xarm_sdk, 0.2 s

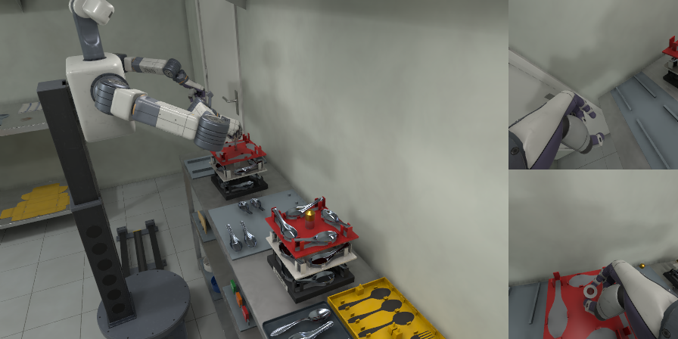R 525 -82 244, 29 41 -87, 81 -58 0, 11, tips 15 29 124, 15 66 125, 6 44 64, -10 43 57, -21 41 52. L 491 303 291, 0 1 -100, -100 0 0, 19, tips 15 -23 124, 15 -70 126, 6 -43 73, -10 -40 66, -21 -39 59. Base. Camera 8 -1467 847, 35 81 -46, 90 -42 -5
right.set_servo_cartesian([525.1, -82.1, 244.4, -180.0, -30.1, 54.5])
right.set_gripper_position(97)
right.move_thumb(15.4, 29.4, 124.1)
right.move_index(15.4, 66.4, 124.8)
right.move_middle(6.3, 44.4, 64.0)
right.move_ring(-10.1, 42.5, 57.3)
right.move_little(-21.4, 41.1, 52.3)
left.set_servo_cartesian([491.0, 303.2, 290.9, 179.9, 0.3, -90.2])
left.set_gripper_position(166)
left.move_thumb(14.9, -22.9, 124.5)
left.move_index(15.0, -70.3, 125.9)
left.move_middle(6.3, -43.1, 73.5)
left.move_ring(-10.0, -40.3, 65.9)
left.move_little(-21.3, -38.8, 59.1)
base.move(0.0, 0.0, 0.0)

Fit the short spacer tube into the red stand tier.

right.set_servo_cartesian([525.1, -82.1, 238.4, -180.0, -30.0, 54.5])
right.set_gripper_position(0)
right.move_thumb(15.3, 37.0, 122.6)
right.move_index(16.2, 60.5, 123.6)
right.move_middle(6.3, 44.5, 64.0)
right.move_ring(-10.2, 42.8, 57.2)
right.move_little(-21.0, 41.1, 52.3)
left.set_servo_cartesian([491.3, 303.4, 290.7, 179.9, 0.3, -90.2])
left.set_gripper_position(163)
left.move_thumb(15.0, -22.5, 124.5)
left.move_index(14.9, -69.8, 125.9)
left.move_middle(5.9, -43.6, 72.9)
left.move_ring(-10.0, -40.4, 65.7)
left.move_little(-20.9, -38.8, 59.2)
